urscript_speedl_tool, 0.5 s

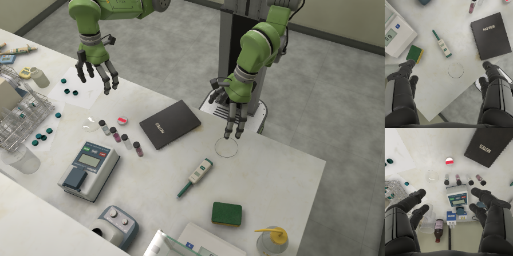R -348 674 625, -14 97 -22, 84 0 -53, 88, tips 18 -52 147, 18 52 147, -18 52 147, -18 -52 147. L 63 689 481, -31 93 -21, -27 12 96, 126, tips 18 74 147, 18 -74 147, -18 -74 147, -18 74 147. Camera 932, -4 84 54, 100 5 0

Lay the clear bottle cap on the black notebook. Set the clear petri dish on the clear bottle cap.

speedl(in_tool([0.010, 0.002, 0.037, 0.00, 0.00, 0.00]), a=5) # right
rq_move(76) # right
set_thumb([0.000, 0.000, 0.000]) # right
set_index([0.000, 0.000, 0.000]) # right
set_middle([0.000, 0.000, 0.000]) # right
set_ring([0.000, 0.000, 0.000]) # right
speedl(in_tool([-0.027, 0.010, 0.041, 0.04, -0.08, 1.25]), a=5) # left
rq_move(0) # left
set_thumb([0.000, 0.000, 0.000]) # left
set_index([0.000, 0.000, 0.000]) # left
set_middle([0.000, 0.000, 0.000]) # left
set_ring([0.000, 0.000, 0.000]) # left
